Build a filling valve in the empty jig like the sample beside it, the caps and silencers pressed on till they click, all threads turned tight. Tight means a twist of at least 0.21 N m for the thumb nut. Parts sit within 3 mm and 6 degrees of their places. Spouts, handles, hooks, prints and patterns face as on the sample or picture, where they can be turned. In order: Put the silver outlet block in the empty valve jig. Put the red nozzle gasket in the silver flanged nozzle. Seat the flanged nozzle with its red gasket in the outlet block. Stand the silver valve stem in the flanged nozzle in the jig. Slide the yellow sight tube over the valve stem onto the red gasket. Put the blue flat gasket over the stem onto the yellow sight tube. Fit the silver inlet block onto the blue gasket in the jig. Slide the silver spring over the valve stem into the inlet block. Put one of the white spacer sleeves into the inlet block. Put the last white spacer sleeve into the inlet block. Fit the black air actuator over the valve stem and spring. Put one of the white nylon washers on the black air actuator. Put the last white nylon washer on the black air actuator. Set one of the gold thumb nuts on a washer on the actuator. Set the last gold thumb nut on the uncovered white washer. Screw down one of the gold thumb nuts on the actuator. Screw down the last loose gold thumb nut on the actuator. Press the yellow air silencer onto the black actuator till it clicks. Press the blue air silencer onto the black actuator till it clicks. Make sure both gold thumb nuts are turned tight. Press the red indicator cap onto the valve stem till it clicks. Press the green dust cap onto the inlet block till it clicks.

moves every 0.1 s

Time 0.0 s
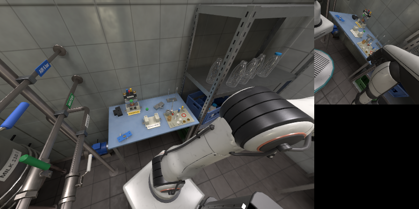C545 R620631308499600500435499576137t521485675i530648677m506649678r482650673l460647646e546540277

R498499500
B498496500
B494485500
B488471500
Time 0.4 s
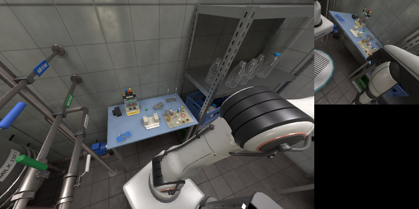C544 R624632311500600500435500576137t521485675i530648677m506649678r482650673l460647646e550542280

R502501502 B483459500
B479452500
B478448500
B478449500
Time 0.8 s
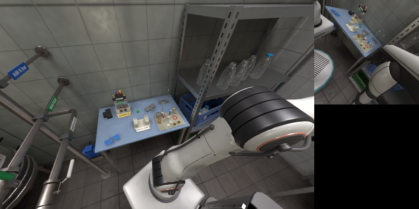C544 R624629315499600500435499576137t521485675i530648677m506649678r482650673l460647646e548538282

B480454500
B484463500
B490476500
B496490500
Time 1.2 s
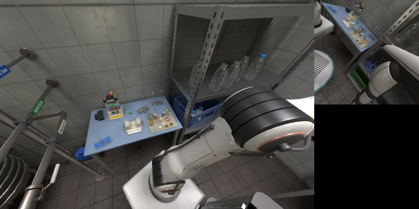C544 R621632313499600500435499576137t521484675i530648677m506649678r482650673l460647646e546541281

hold
hold
hold
hold
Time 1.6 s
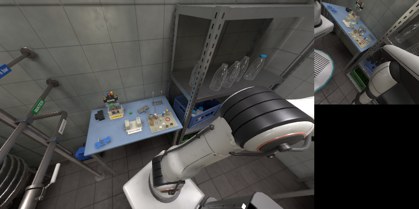C545 R621631313499600500435499576137t521484675i530648677m506649678r482650673l460647646e547540282

hold
hold
hold
R498500500
R498505500e500506500
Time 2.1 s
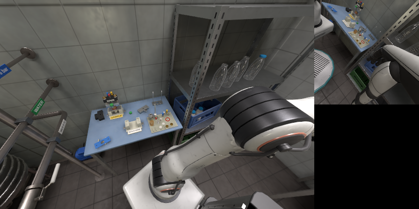C544 R621632312499600500435499576137t521484675i530648677m506649678r482650673l460647646e548541281

R499511501e500513500
R499518501e500519500
R498522500e501521500
R498527500e501522500
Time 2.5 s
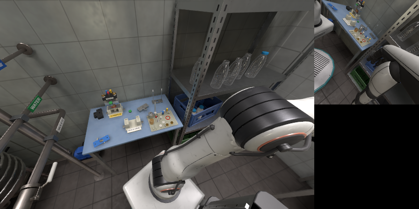C543 R621631316499600500434499576137t521484675i530648677m506649678r482650673l460647646e548539284

R499524500e501521500
R498520500e500520500
R498518500e499520500
R498519501e500521500
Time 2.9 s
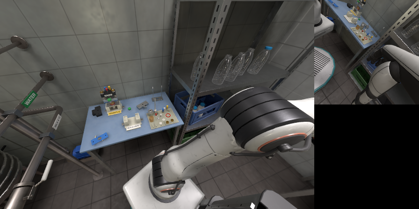C545 R621633312499600500435499576137t521484675i530648677m506649678r482650673l460647646e548540281

R499519501e500521500
R499519500e500521500
R498520500e500521500
R498520500e500520500
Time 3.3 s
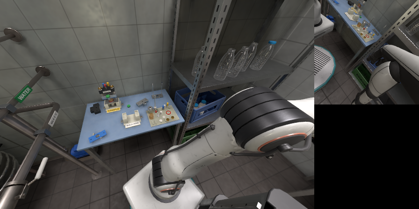C545 R622634314499600500435499576137t521484675i530648677m506649678r482650673l460647646e549541282

R499520501e500520500
R499519501e500520500
R499517500e499520500
R498512500e498519500
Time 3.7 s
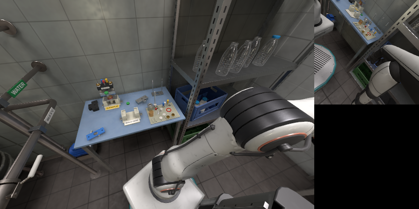C544 R619634311499600500436499577137t521484675i530648677m506649678r482650673l460647646e545542281

R498506500e499512500
hold
hold
hold
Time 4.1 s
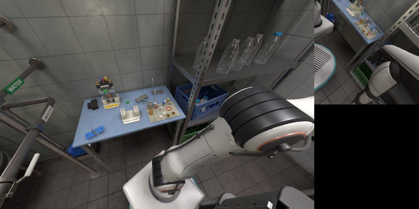C545 R621631315499600500434499575137t521484675i530648677m506649678r482650673l460647646e548540283

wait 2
Ri499500500m500497500
Ri497500500m500473498r500485502l500497502
Ri494500500m501438479r501441491l502469509
Ri493500499m502425446r502417458l509424494
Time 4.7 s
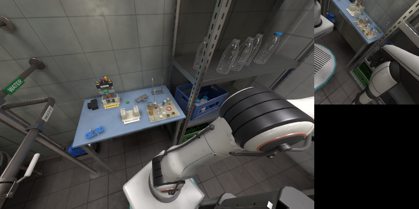C545 R621631315499600500434499575126t521485675i526649677m506614673r482623674l461636651e548540283

Rm503448440r503433425l510416454
Rm502480460r502472437l506449436
Rr501496469l501488453
Rm500499491r501500493l500501482
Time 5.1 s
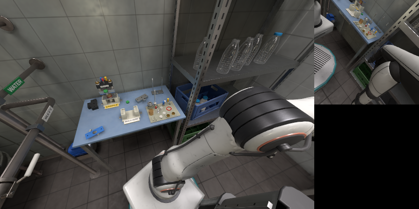C545 R621631315499600500434499575098t521484675i522643678m509562612r485557597l469554593e548540283

Ri500501500r501500497l501501493
R493499504499501501500t500506501i500496500r500500498l501501495
R484499510499502503500t500511501i500491500
R472499517498504505500t500508501i500495500
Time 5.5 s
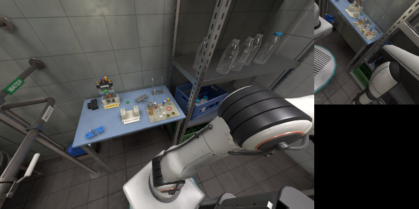C545 R618631317497600499435499576088t522491676i522638678m509562606r486557594l470555585e546539283

R463499521497506507500t500506500i500497500
R457498522497506509500t500502500m500500499
R455498523497507510500t500512502i500487502m500500497r500500498l500500498
R452499523497507510500t500503500i500499500m500500499r500500499l501500500
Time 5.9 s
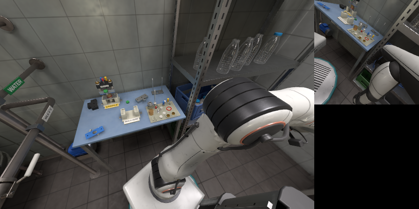C545 R599631326485599494443496582077t522499677i522632679m509562605r486557593l470556584e537536284

R452499523496507511500t500511501i500491501m500500499r500500498l501500499
R451498522496507511500t500520500i500482500m500500496r500500496l501501497
R452497521497507511500t500496499i500505499m500500501r500500501l500500501
R452497521497507512500
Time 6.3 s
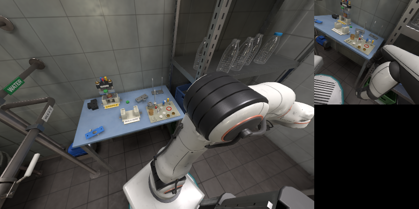C545 R578630335469595490452494588056t522513678i522619680m509562602r486557591l470556582e527533284

R452497522497507512500
R452496523497507512500
R452496523496507512500
R454495523496508511500
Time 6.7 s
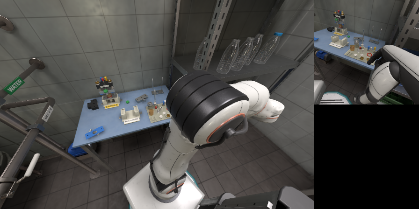C545 R552627342453587488464494593078t522499676i522634678m509562605r486557594l470555585e514532281

R455494524497508511500
R455494526498509511500
R456493528498510511500
R458492531498510511500
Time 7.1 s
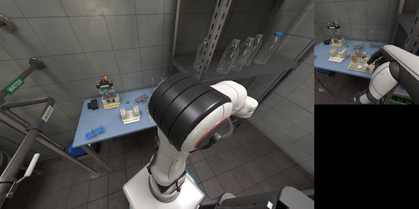C545 R536623357439578490477495597078t522499676i522634678m509562605r486557594l470555585e511530281

R460491533499510510500
R463490535500511510500
R466489537501513509500
R469488540501514508500
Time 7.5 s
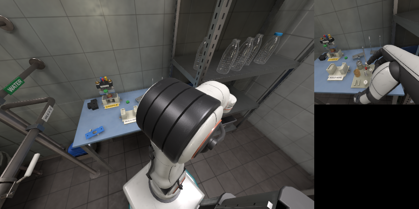C545 R519619372428569498493495600078t522499676i522634678m509562605r486557594l470555585e507530278

R473486542502514507500
R477486543503515506500
R479485544503516505500
R482484546504517505500
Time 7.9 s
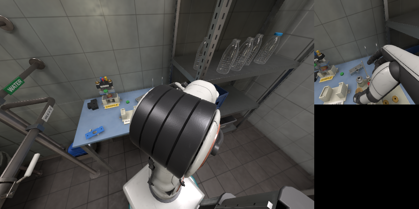C545 R508613392423562514513494599078t522499676i522634678m509562605r486557594l470555585e506530274

R485483547504518504500
R488483546503519503500
R490483545502519503500
R492485543502520502500
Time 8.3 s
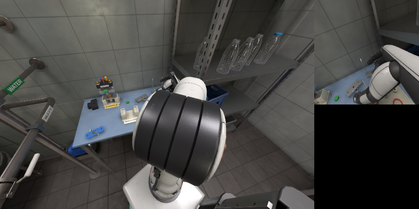C545 R503606413426557535538493592078t522499676i522634678m509562605r486557594l470555585e507530273

R495488541501521501500
R496490537499521501500
R498493533498520501500
R499496530497519499500
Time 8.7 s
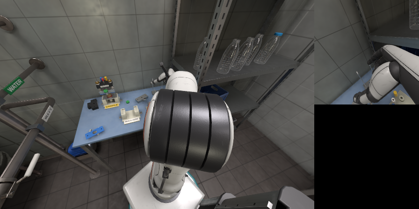C545 R501602431438557553563496578078t522499676i522634678m509562605r486557594l470555585e509530275

R499500526495519499500
R499502523494519498500
R500503521493519498500
R501506518492518497500
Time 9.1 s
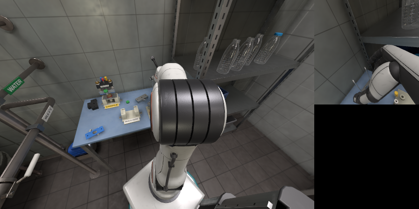C545 R502604442455564563582500558078t522499676i522634678m509562605r486557594l470555585e510530283

R501511516491518496500
R500513514492516496500
R500514513492514496500
R502513510493512496500
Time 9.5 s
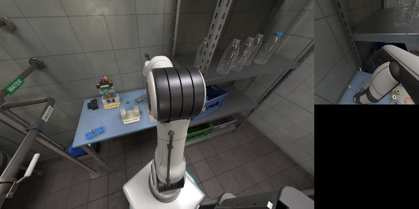C545 R504611448475574562593501536078t522499676i522634678m509562605r486557594l470555585e507531296

R502511507495509497500
R501506504498505498500
R500502502
hold
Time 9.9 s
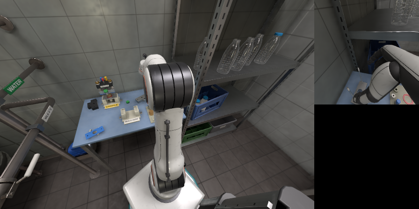C545 R504614450483578561596500528078t522499676i522634678m509562605r486557594l470555585e506533303

hold
hold
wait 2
R501498498
hold
